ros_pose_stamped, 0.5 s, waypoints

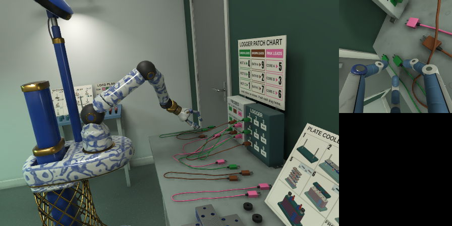R 646 233 63, 76 1 -65, -65 -2 -76, 40, tips 0 -27 146, 25 14 147, -24 14 146. Base. Camera 257 -1191 547, 14 95 -26, 98 -18 -10
pose: {position: {x: 0.6465, y: 0.2325, z: 0.0634}, orientation: {x: -0.649, y: 0.634, z: -0.296, w: 0.299}}
gripper: {position: 0.0396}
thumb: {thumb_x: 0.0000, thumb_y: -0.0274, thumb_z: 0.1461}
index: {index_x: 0.0246, index_y: 0.0136, index_z: 0.1466}
middle: {middle_x: -0.0242, middle_y: 0.0138, middle_z: 0.1465}
base: {forward: 0.0000, left: 0.0000, turn_left: 0.000}

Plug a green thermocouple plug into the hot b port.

pose: {position: {x: 0.6431, y: 0.2399, z: 0.0603}, orientation: {x: -0.649, y: 0.634, z: -0.295, w: 0.299}}
gripper: {position: 0.0404}
thumb: {thumb_x: 0.0000, thumb_y: -0.0278, thumb_z: 0.1464}
index: {index_x: 0.0250, index_y: 0.0139, index_z: 0.1465}
middle: {middle_x: -0.0243, middle_y: 0.0140, middle_z: 0.1466}
base: {forward: 0.0002, left: 0.0003, turn_left: 0.001}
